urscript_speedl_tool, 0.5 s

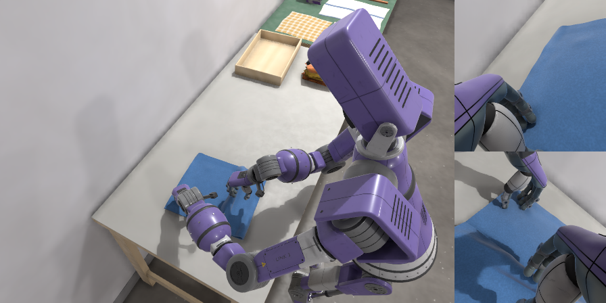R 43 1033 620, 8 100 -3, -92 8 38, 31, tips 15 23 124, 21 70 125, 4 70 125, -13 70 122. L -156 1074 607, 0 100 0, 49 0 -87, 38, tips 15 -21 124, 21 -73 126, 4 -73 125, -13 -73 121. Base. Camera 1091, 0 78 63, 100 0 0

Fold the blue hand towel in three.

speedl(in_tool([-0.020, 0.045, 0.051, 0.08, 0.00, 0.03]), a=5) # right
rq_move(171) # right
set_thumb([0.000, 0.000, 0.000]) # right
set_index([0.000, 0.000, 0.000]) # right
set_middle([0.000, 0.000, 0.000]) # right
set_ring([0.000, 0.000, 0.000]) # right
speedl(in_tool([0.000, 0.000, 0.000, 0.00, 0.00, 0.00]), a=5) # left
rq_move(156) # left
set_thumb([0.000, 0.000, 0.000]) # left
set_index([0.002, 0.001, 0.000]) # left
set_middle([0.000, 0.000, 0.000]) # left
set_ring([0.000, 0.000, 0.000]) # left
set_base([0.000, 0.000, 0.000])
